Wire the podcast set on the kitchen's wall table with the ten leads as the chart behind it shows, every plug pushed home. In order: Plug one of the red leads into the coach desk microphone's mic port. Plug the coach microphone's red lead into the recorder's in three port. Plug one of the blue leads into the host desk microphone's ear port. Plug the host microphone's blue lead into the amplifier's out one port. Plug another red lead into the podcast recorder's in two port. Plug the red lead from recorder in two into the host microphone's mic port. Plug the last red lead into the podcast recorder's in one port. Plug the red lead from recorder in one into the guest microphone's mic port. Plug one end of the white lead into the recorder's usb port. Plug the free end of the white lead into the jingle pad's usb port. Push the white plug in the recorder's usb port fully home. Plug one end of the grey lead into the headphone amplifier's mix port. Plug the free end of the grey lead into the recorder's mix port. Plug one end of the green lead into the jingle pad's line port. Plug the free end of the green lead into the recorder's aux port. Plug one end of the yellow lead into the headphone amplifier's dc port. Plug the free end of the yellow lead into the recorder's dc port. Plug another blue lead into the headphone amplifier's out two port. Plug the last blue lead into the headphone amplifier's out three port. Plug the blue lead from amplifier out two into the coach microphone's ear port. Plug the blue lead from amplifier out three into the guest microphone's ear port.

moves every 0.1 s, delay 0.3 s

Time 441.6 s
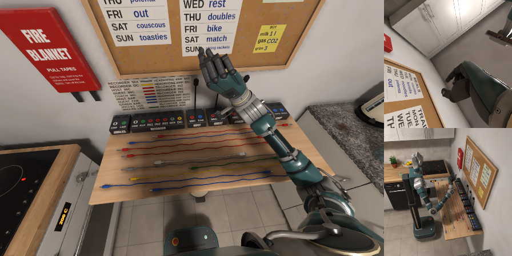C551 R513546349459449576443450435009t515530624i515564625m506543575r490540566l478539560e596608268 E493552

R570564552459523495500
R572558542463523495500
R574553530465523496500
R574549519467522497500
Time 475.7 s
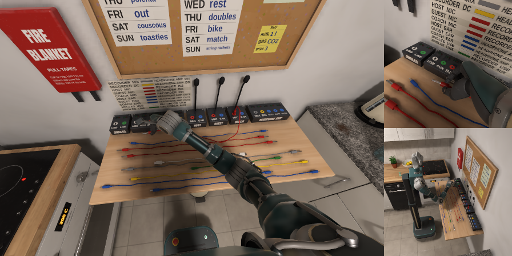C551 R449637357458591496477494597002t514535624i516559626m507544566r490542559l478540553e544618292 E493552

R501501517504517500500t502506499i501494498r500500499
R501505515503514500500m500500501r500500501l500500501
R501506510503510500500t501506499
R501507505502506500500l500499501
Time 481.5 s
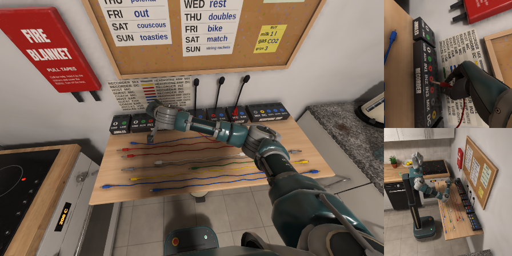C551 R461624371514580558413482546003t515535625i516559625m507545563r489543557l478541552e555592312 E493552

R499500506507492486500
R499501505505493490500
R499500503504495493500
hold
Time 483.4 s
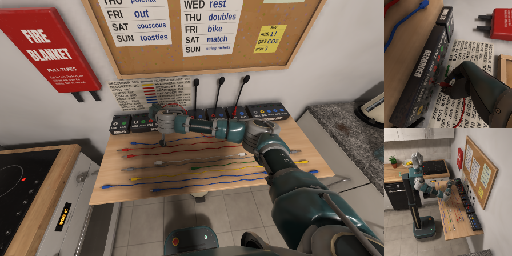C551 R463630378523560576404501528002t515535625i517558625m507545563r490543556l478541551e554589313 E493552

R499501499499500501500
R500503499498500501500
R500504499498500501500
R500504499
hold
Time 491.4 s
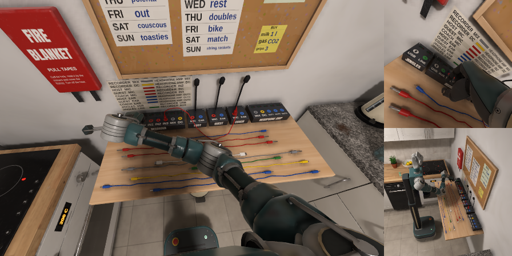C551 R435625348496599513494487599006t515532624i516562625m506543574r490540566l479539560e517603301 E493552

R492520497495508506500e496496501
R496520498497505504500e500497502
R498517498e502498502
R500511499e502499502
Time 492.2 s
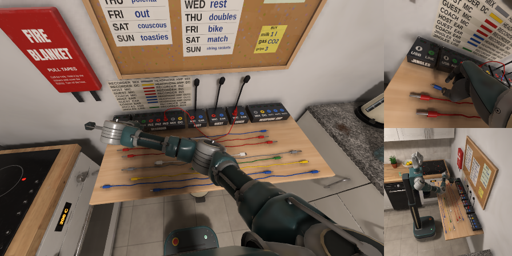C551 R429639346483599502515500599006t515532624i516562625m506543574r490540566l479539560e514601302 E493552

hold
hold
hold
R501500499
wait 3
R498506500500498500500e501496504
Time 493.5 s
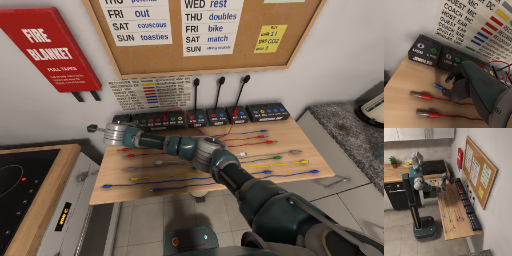C551 R428642347483599502512500599006t515532624i516562625m506543574r490540566l479539560e515600303 E493552

R500508499e500496503
R500505499e500496502
R500502500e500497501
Re500498501
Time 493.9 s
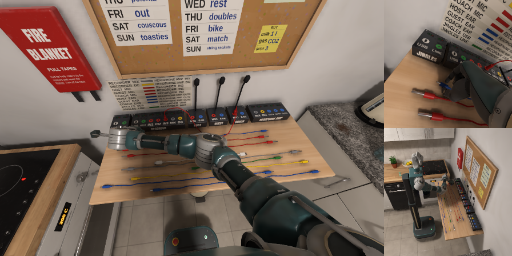C551 R427649347483599502507500600006t515532624i516562625m506543574r490540566l479539560e516597305 E493552

hold
hold
hold
R500501499500500500500t500505500i500496500
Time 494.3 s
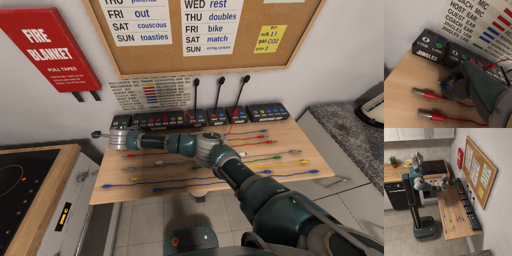C551 R427649347483599502507500600007t515531624i516562625m506543574r490540566l479539560e515596306 E493552

hold
hold
Rt500506500i500496500
Ri500496500
Rt500502499i500499500
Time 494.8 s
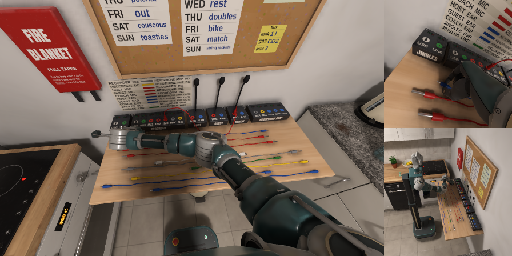C551 R427649347483599501507500600002t515534625i516559625m506543574r490540566l479539560e515596306 E493552

Rt501506497i501496498m500500499r500500499l500500499
Rt501510496i501492496m500500497r500500497l501500497
Ri501492497
Rm500500497r500500497
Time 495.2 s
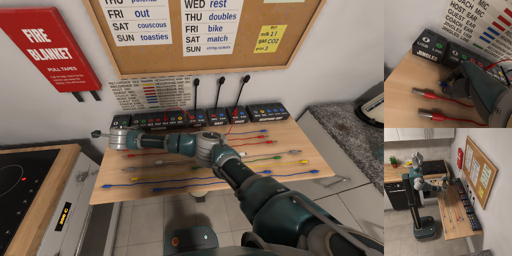C551 R427649347483599501507500600001t515534625i516558626m506543574r490540566l479539559e515596306 E493552

Ri501493498m500500497r500500497l501501497
Rm500500497
Rm500500497r500500497
R500500499m500500497r500500497l500500498
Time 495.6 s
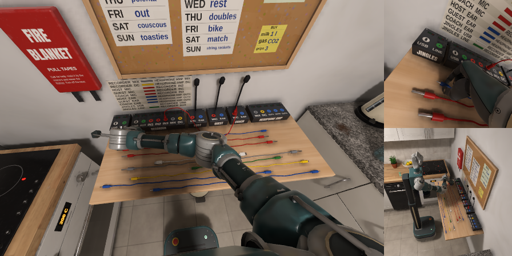C551 R427649347483599501507500600000t515536624i516557625m506544571r490540562l479539556e515596306 E493552

R500498499e500496502
R500496499m500500497r500501497l500500498e501492505
R500492499e501490506
R501486501502501500500t501507498i501494498m500500497l500501499e501490506
R501479504504502500500t501504499i501496499r499502500e500489506
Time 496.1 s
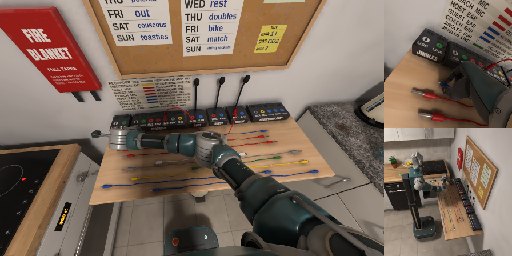C551 R427649347483599501507500600000t515536624i516557625m506544567r490540558l479540553e516594307 E493552

R502474508506503499500i501497499m500500501r499501501l500501501e499488506
R502471513507504499500m500500503r500500502l500500502e497486506
R503474519509504499500r500500502
R504481525510504499500
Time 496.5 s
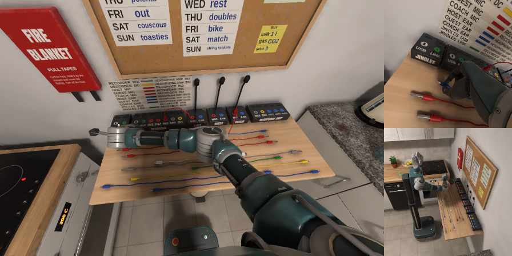C551 R427643348483598505509496600000t515535624i516558625m506544564r490542557l479541552e516590310 E493552

R505491528509504499500
R505500526507504499500
R503505519505503499500
R502507510i500496499m500500501r500500501l501500501
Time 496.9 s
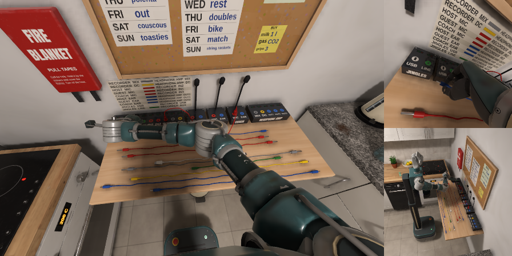C551 R429634358485597518515484598001t515535624i516558625m506544567r490542559l478541554e515586311 E493552

R501506503502501500500
R501503500
hold
hold
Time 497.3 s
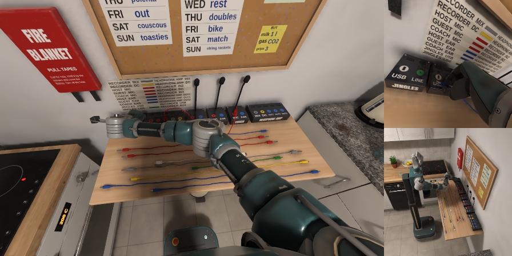C551 R430636365487596524518478596001t515536624i516558625m506544567r490542560l479541554e513587310 E493552

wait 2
R502503499
R503507499500501500500
R503509499
R501507499500500501500
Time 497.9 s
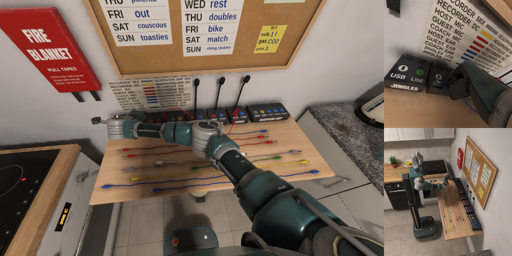C551 R430636366487596525518477596001t515536624i516558625m506544568r490542560l479541555e513587310 E493552

R501505499501499504500t500503500
R502504499502498508500e513505503
R503504499502497513500i500497499m500500501r500499501l500499501e522507504
R504504499503496517500
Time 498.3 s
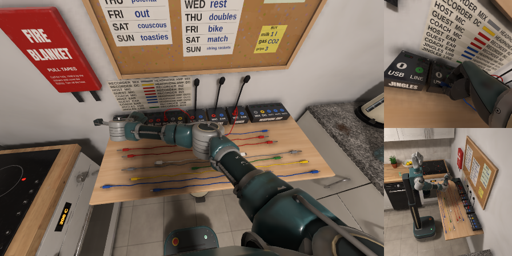C551 R431639366486596525519477596000t515536624i516558625m506544568r490542560l479541555e514589310 E493552

R504504499504496519500t501503499
R504504499504496519500m500500501
R504504499504495520500
R504504499504495520500
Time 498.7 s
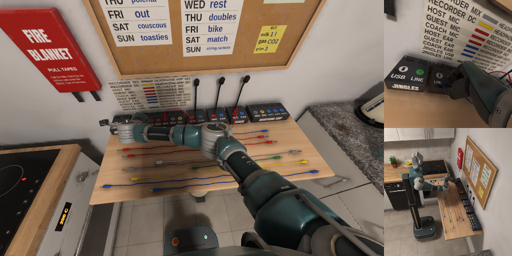C551 R431640366471592527519477596001t515535625i516558625m506544568r490541561l479540555e521591311 E493552

R503504499504496518500t500503499r500500501e523514494
R502503500503496515500
R501503500502498509500l500500501
R500502499501499504500m500500501
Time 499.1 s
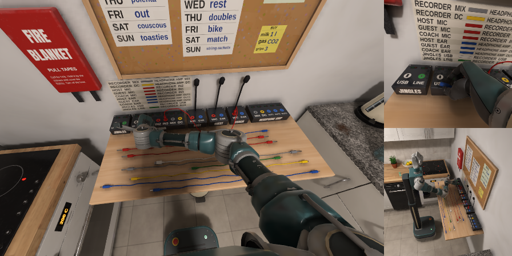C551 R431640366445578529519478596001t515535625i516558625m506544569r490541561l479540556e533598309 E493552

R499501499
hold
Rt500505499i501495499
R499499499t500510497i502491497m500500499r500500499l501501499
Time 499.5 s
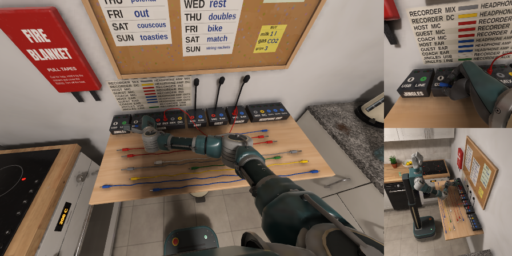C551 R431640366434569530519477596002t515534625i516558625m506544570r490541562l478539556e538601308 E493552

R500496499t500512496i502489496m500500497r500500497l501501498
R500491497t500513496
R501485495i501489496m500500497r500500497l500500498
R505481492501499498500t501508498i501493498m500500497r500501497l500500498
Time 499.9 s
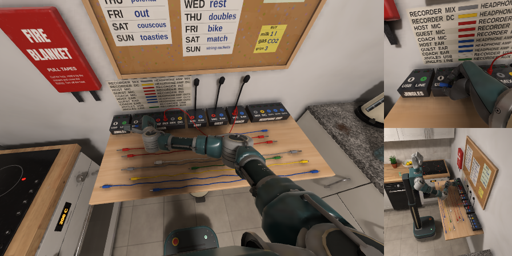C551 R431640366434569529519478596000t515535624i517557625m506544569r490541561l479540555e538601308 E493552

R509480490503497495500t501505499i501495499
R516481491505494491500r500501499e520482511
R522484492506492487500m500500501r500500501
R526485494507491485500l500500501
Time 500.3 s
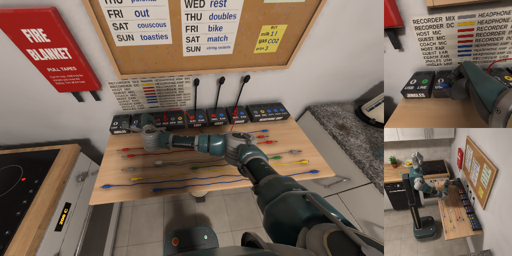C551 R434633363435570530517475595001t515535624i516558625m507544565r490542558l479540553e542599309 E493552

R527486494508491484500m500500501
R527487494508490484500e526474509
R527489495508490484500e526472508
R528492497507490484500t501506498
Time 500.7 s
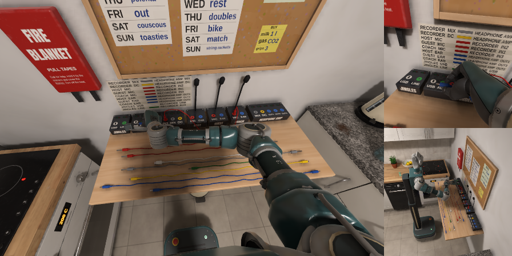C551 R444627361446579530500465594001t515535625i516558626m507544566r490542559l478540553e552590313 E493552

R528495499507490484500
R529497501508490484500
R529498501508490483500e521475501
R529499502508491483500e521475500
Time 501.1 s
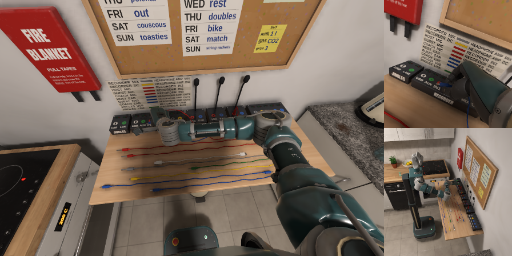C551 R455624360459585532481458589001t515535624i516558626m507544566r490542559l478540554e560582315 E493552

R529499502508491484500e521477498
R529500501507490484500e521480496
R530499502507490484500e519478496
R530500502508491484500e519479495
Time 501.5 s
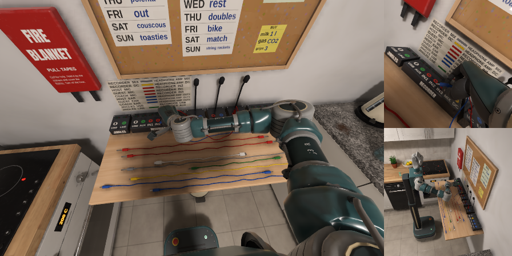C551 R469624361476589538457455578001t515535624i516558626m507544566r490542559l478540554e572570315 E493552

R529500502508491484500
R529500502508490484500
R529500504508490484500
R527502507507490484500
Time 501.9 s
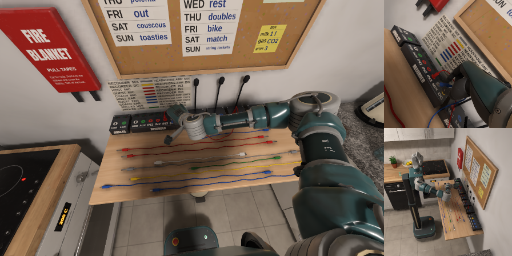C551 R481624362489589545440458568001t515535624i516558626m507544566r490542559l478540554e578564314 E493552

R524503510507491483500e508480497
R522504516508491483500e503483499
R520504519508491484500e502486500
R521505521508491484500e500486500
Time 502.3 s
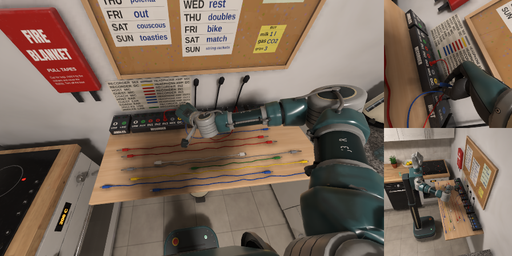C551 R493625365502585553422468554001t515535624i516558626m507544566r490542559l478540554e584557311 E493552

R521504520508491484500e500487500
R519504519507491485500
R518505518506492486500
R514503514505493489500e503501498
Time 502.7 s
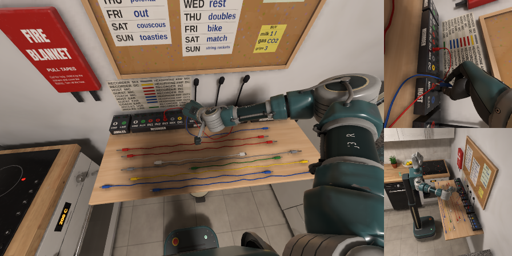C551 R504627375514575565409484538001t515535624i516558626m507544566r490542559l478540554e585549310 E493552

R509502509504495492500
R504501504
R500498501
hold
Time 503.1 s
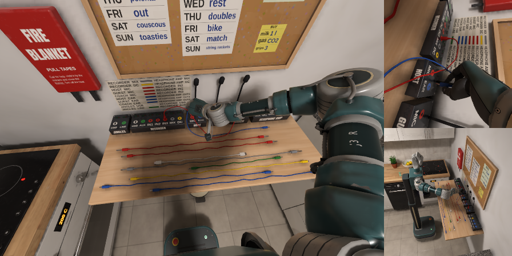C551 R510627381518568571404496528001t515535624i516558626m507544566r490542559l478540554e585547310 E493552

hold
hold
hold
hold
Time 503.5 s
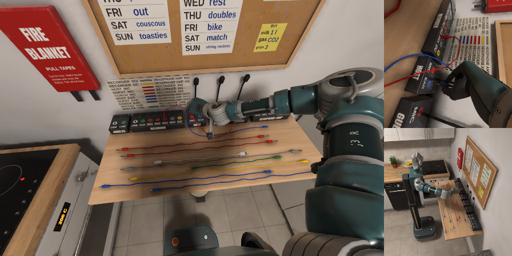C551 R511627382519567572404497528001t515535624i516558626m507544566r490542559l478540554e585547310 E493552

hold
hold
R498500498
hold
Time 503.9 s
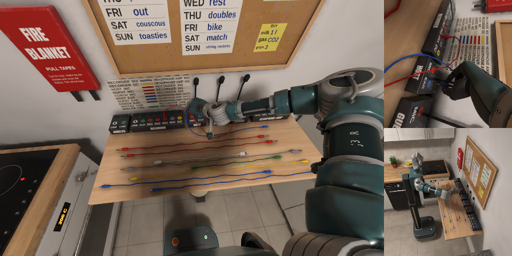C551 R511627382519567572404497528001t515535624i516558626m507544566r490542559l478540554e585547310 E493552

R498499499
hold
R499499499
hold
R500501499502500501500
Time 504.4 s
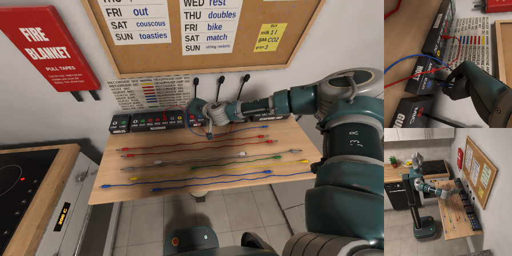C551 R510627382519567572404497528001t515535624i516558626m507544566r490542559l478540554e585547310 E493552

R502504500505500503500i500494498
R505508500507500505500
R506509501506500505500i501493497
R504509500505500504500
R500507500i501494498
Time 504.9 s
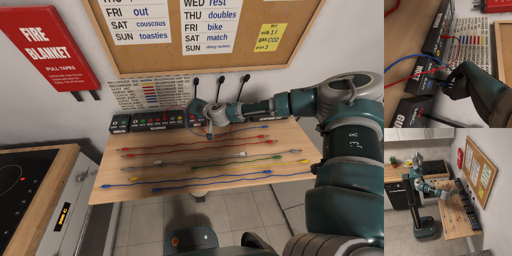C551 R511628382517565574404494527001t515535624i516558626m507544566r490542559l478540554e587550309 E493552

R499505499
hold
hold
hold
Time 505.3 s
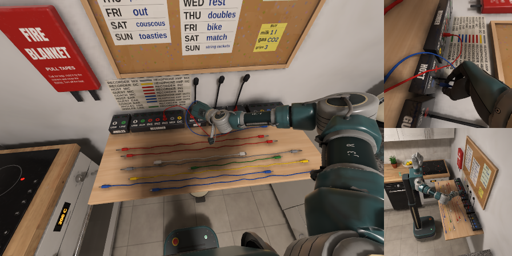C551 R512631383514561578405487527001t515535624i516557625m507544566r490542559l478540554e590560306 E493552

hold
hold
hold
R498501499498500497500
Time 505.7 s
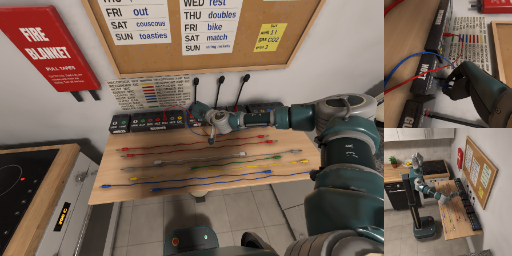C551 R512632383514561578405487527001t515535624i516557625m507544566r490542559l478540554e590560306 E493552

R497503499497500495500
R497504499498500495500
R499504498
R500503498
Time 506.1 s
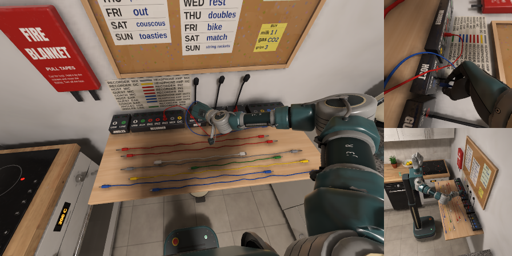C551 R512632383515562577404490527001t515535624i516557625m507544566r490542559l478540554e588558308 E493552

hold
hold
hold
R499501499
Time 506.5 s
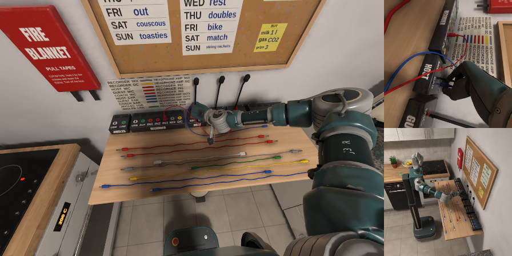C551 R512634383517562576404493527001t515535624i516557625m507544566r490542559l478540554e588558308 E493552

hold
R499501499
Rt502508498i501492497m500500498r499501499l500501499
Ri501493497
